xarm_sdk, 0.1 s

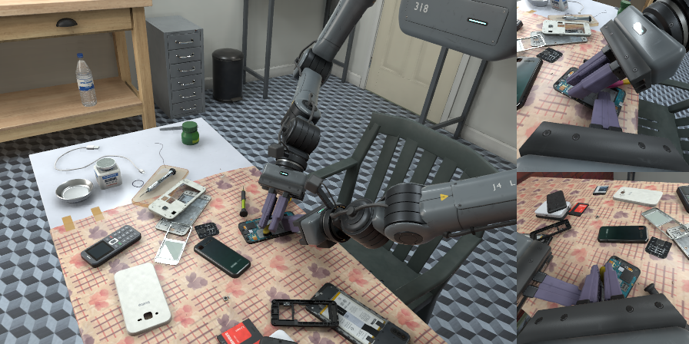R 517 11 28, 65 43 -63, 55 -83 0, 12. L 471 22 20, 13 -81 -57, -99 -16 0, 0. Base. Camera 892 508 579, -47 -68 -56, -84 53 5
right.set_servo_cartesian([517.0, 10.9, 28.4, 179.9, -51.1, 33.6])
right.set_gripper_position(106)
left.set_servo_cartesian([471.2, 22.1, 20.5, -179.8, -55.3, -80.8])
left.set_gripper_position(0)
base.move(0.0, 0.0, 0.0)

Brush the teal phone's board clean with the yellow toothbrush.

right.set_servo_cartesian([511.4, -15.4, 27.4, 179.8, -51.0, 33.6])
right.set_gripper_position(0)
left.set_servo_cartesian([468.2, 21.0, 15.6, -180.3, -54.8, -80.3])
left.set_gripper_position(2)
base.move(-0.1, 0.1, 0.0)
